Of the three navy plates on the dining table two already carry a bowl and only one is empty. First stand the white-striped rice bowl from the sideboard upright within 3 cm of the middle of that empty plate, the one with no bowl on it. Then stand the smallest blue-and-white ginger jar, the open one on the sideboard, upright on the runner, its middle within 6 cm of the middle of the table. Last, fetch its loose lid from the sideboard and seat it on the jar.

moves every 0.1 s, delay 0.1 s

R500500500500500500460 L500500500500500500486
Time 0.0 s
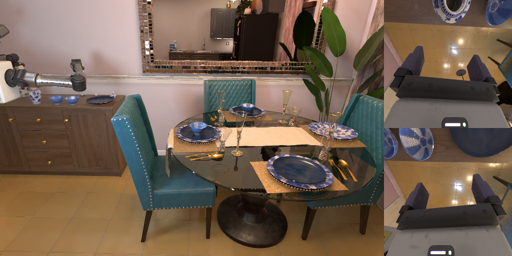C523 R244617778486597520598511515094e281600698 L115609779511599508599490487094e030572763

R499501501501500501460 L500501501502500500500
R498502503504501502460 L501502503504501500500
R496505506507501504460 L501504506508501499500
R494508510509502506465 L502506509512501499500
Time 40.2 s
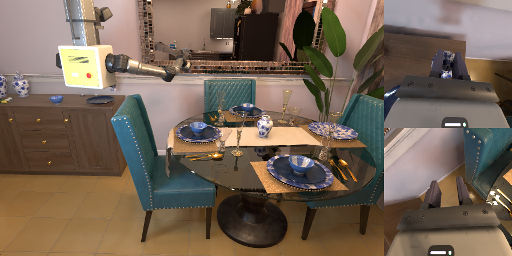C523 R489596818533571562588501452035e452583713 L291644869506568573600500491022e237580779

L529463481499514500500
L530464480500515500500
L531466479500514499500
L531467479500514499500
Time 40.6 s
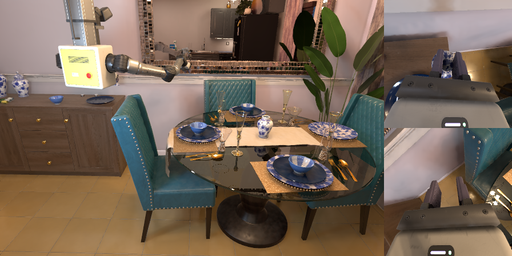C523 R489596818533571562588501452035e452583713 L303627861520568570596501472022e232571779

L528471481500513500500
L524476484500511500500
L518483488500509500500
L512489492500506500500e502489501
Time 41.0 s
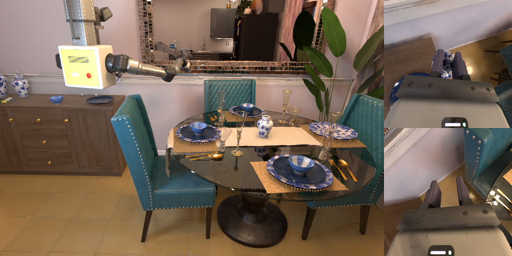C523 R489596818533571562588501452035e452583713 L316613851535568565588500452022e232564780

L506495496
L502498499
hold
hold
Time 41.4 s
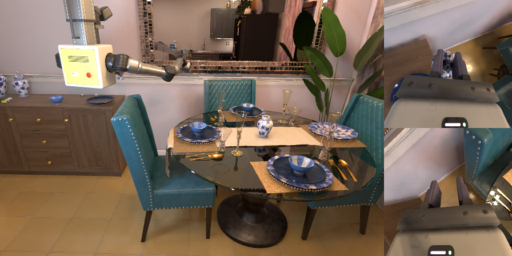C523 R489596818533571562588500452035e452582713 L320610849538568563585500448022e233561780

B500499499
B501496494
B503489483
B506480470
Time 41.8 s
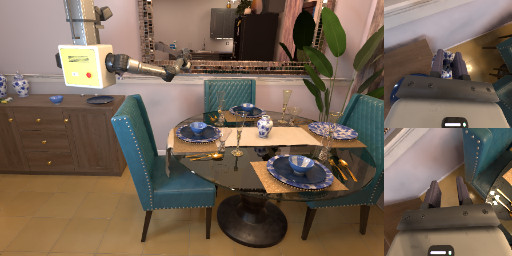C523 R490596817534571562588501452035e453582712 L321610849539568562585500447022e234561781

B508472458
B510465448
B514459440
B518455433
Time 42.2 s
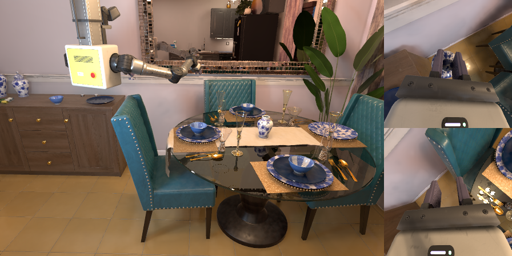C523 R519596795541571557581500442035e469582696 L355610847546568557578500437022e260561790

B522452427
B525451424
B528452424
B530455425
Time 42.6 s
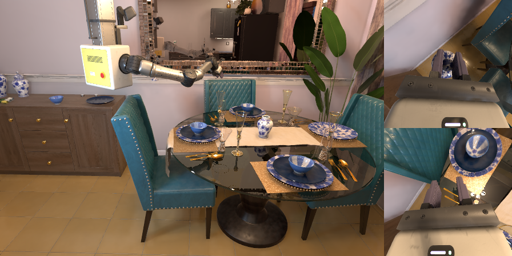C523 R565596751552571547567501425035e494582665 L416610838557568546563500422022e311561802

B531459428
B531464432
B529470439
B525476449
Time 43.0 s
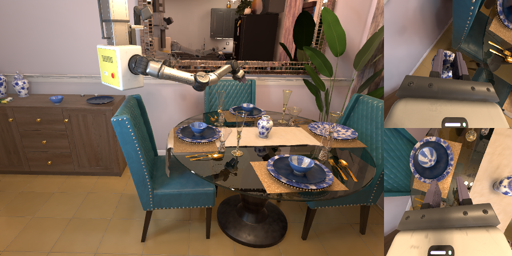C523 R601596702561571535549501413035e513582633 L475610819566568533544500410022e365561807

B521482459
B516488471
B509493483
B504496492
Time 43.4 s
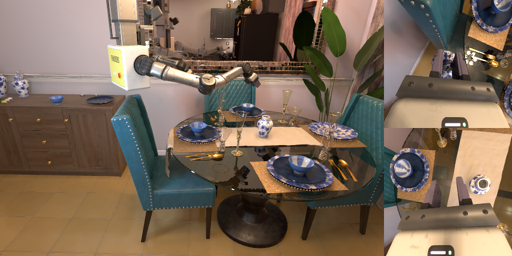C523 R617596673565571526537501407035e521582616 L507610805570568524532500405022e396561808

B505497491
B510493482
B517487469
B525483456
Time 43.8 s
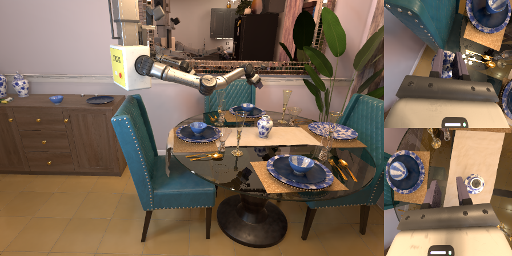C523 R620597665566571524533501406035e522582611 L515610801570568521528501404022e405561807

B532481446
B538479438
B543477431
B547477427
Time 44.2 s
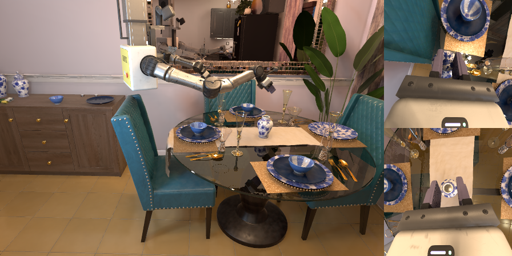C523 R632596629569571513518501402035e528582591 L550610780573568510513500401022e442561803

B551480424
B552483423
B551486425
B549490428
